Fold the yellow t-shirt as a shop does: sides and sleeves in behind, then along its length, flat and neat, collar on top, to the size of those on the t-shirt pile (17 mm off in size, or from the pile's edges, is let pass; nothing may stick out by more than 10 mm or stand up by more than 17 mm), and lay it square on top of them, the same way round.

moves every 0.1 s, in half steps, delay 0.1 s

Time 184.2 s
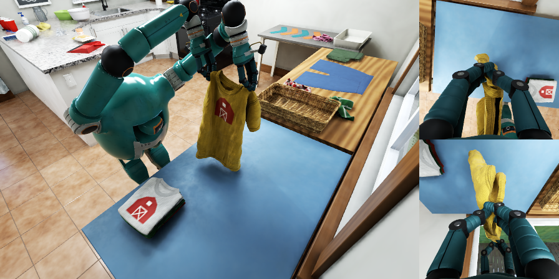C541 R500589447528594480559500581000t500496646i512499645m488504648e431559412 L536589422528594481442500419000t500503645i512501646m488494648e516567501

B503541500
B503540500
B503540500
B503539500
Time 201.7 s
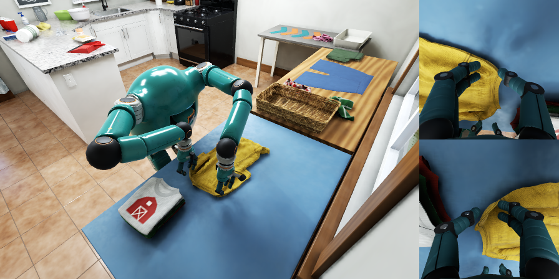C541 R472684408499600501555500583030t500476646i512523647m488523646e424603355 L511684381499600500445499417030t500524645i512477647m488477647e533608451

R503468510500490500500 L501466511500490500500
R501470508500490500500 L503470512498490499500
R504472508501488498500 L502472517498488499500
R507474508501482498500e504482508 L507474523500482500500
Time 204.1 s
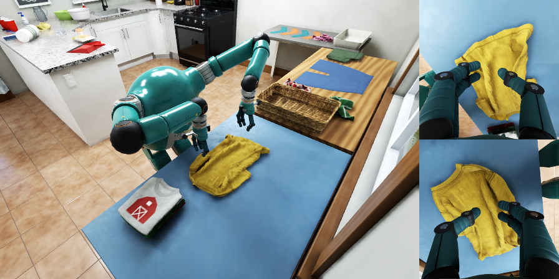C541 R488666420500600500449500586030t500476646i512523647m488523646e442595362 L543665463500600499551499414030t500524645i512477647m488477647e563585533

R513506510500476500500 L526506565502476501500
R513506510501476498500 L524506561501478498500
R510508510501478498500 L522508557501478498500
R510508510500480500500 L520508553500480500500
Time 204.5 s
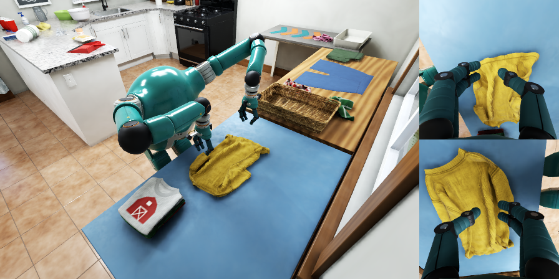C541 R491667422500600500434500575030t500476646i512523647m488523646e446597363 L548666477500600499566499425030t500524645i512477647m488477647e560591550

R510506507500484500500 L516508542502484501500
R505504504 L509504522
hold
hold
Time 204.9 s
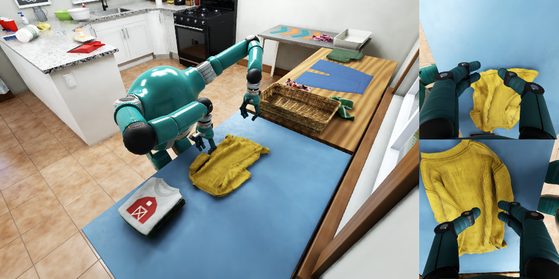C541 R493668424500600500426500567030t500476646i512523647m488523646e449599364 L552668486500600500574500433030t500524645i512477647m488477647e557595560

hold
L500500500 B500501500
B501506500
B502513500
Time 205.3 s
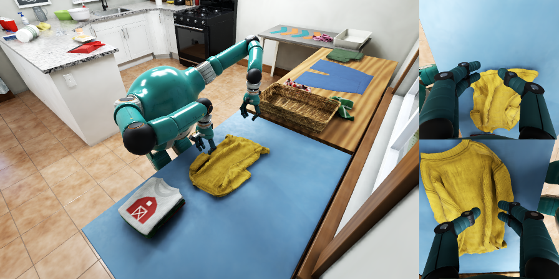C541 R493668424500600500426500567030t500476646i512523647m488523646e449599364 L552668486500600500574500433030t500524645i512477647m488477647e558595561

B504521500
B505527500
B505531500
B505532500
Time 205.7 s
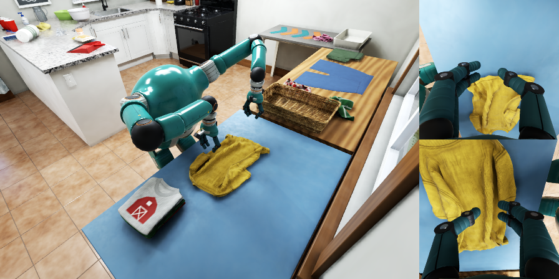C541 R499668429500600500426500567030t500476646i512523647m488523646e455599369 L558668491500600500574500432030t500524645i512477647m488477647e563595565

B505532500
B505530500
B505526500
B504520500
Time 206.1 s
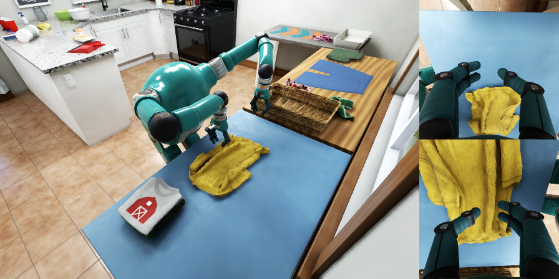C541 R510668438500600500426500567030t500476646i512523647m488523646e466599378 L569668500500600500574500432030t500524645i512477647m488477647e574595574

B502512500
B501505500
hold
hold
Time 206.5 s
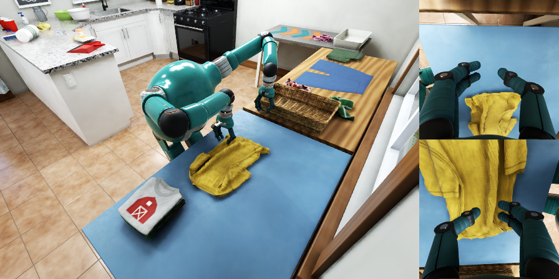C541 R515668442500600500426500567030t500476646i512523647m488523646e471599381 L574668503500600500574500432030t500524645i512477647m488477647e579595577

hold
hold
R505500494500508500500i500499500 L501500488500504500500t500503500i500496500m500497500
R508500486500518500500t500504499i500496499m500498500 L501500476500508500500
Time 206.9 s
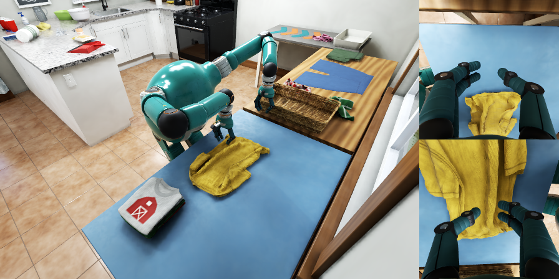C541 R515668441500600500426500568030t500476646i512523647m488523646e471599381 L574668503500600500574500432030t500524645i512477647m488477647e580595576

R510502480500524500500t500501500i500498500 L502500468500510500500t500503500i500497500
R510502480500524500500t500504499i500497499 L501500466500512500500
R513500480500526500500t500499500i500501500 L501500466500512500500
R513500480500528500500i500501500 L501500466500512500500
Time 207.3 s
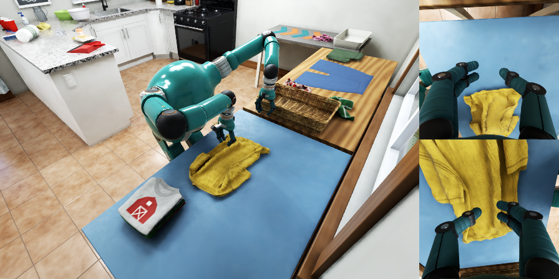C541 R517668438500600501437500578026t500478645i512521647m488522646e470599380 L574668497500600500569500427036t500527645i512474647m488474647e582593570

R513502477500530500500 L501502463500514500500
R514502478500530500500 L500502460500514500500
R515502477500532500500 L502502461500514500500
R517502478498532499500e497494500 L502502461500516500500
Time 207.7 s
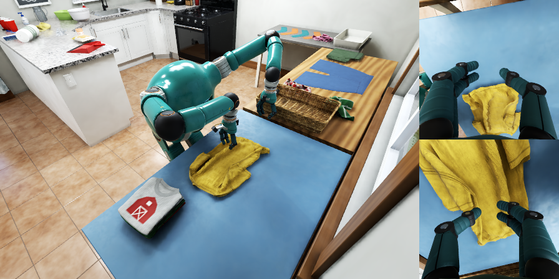C541 R520669433500600501455499590027t500477645i512521646m488521646e468599380 L574668489500600500561500421036t500527645i512474647m488474647e585590561

R517504478498534499500e499494502 L500504460500516500500
R517504478500534500500e500500500 L500504460498516499500
R517504478500536500500e500500500 L500504460498516499500
R519502479500536500500 L500502460500518500500
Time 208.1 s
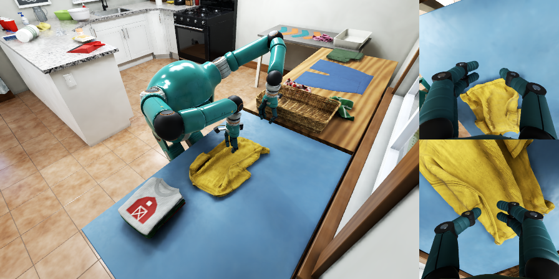C541 R524669428500600500479500598027t500477645i512521646m488521646e468599379 L575669481500600500552500414036t500527645i512474647m488474647e587589552

R517506481500536500500 L499506462500518500500
R519506479500536500500 L499504462500518500500
R519506479500538500500 L499506462500516500500
R519506479500538500500 L498506463500516500500
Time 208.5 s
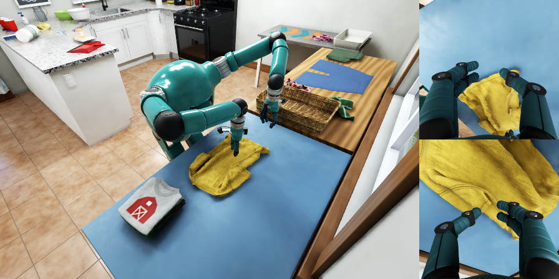C541 R528670424500600500506500600027t500477645i512521646m488521646e468600379 L574670472500600500540500408036t500527645i512474647m488474647e588588543

R517506481498538499500 L497506465500518500500
R519508482498538499500 L497506465500518500500
R519508482500538500500e508498503 L497506468498518499500e497498468
R517508481500536500500 L497508468498516499500
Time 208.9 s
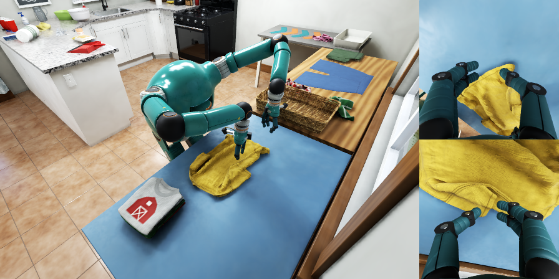C541 R532672420500600500535500594027t500477645i512521646m488521646e469601380 L574671464500600501528501404036t500527645i512474647m488474647e588589534

R518506483498536499500 L496508469500516500500
R518508483500536500500 L496508469500516500500
R518510483500536500500 L496510472500514500500
R517510485500536500500 L497512475500512500500
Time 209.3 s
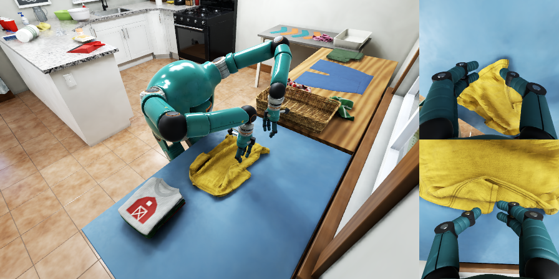C541 R536673416500600500559500581027t500477645i512521646m488521646e471601380 L573673457500600500516500401036t500527645i512474647m488474647e588589527

R515512487500534500500 L495514476500510500500
R517514488498534499500e511500506 L494516478500510500500
R517518488498532499500 L496520479500508500500
R517520491500530500500 L496522479499508502500
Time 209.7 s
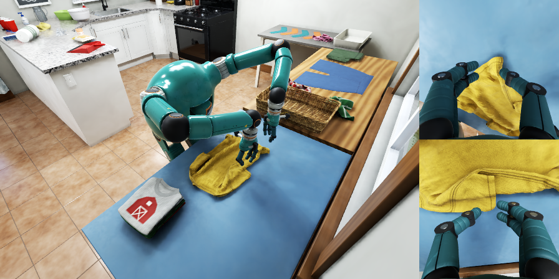C541 R539676413500600500578500563027t500477645i512521646m488521646e473602381 L572676452500600501507501400036t500527645i512474647m488474647e588591521

R516526492500530500500 L495522481497508500500
R515526494500528500500 L495522484498508499500
R514526495500526500500 L497522485500508500500
R512524494498526499500 L497520485500506500500
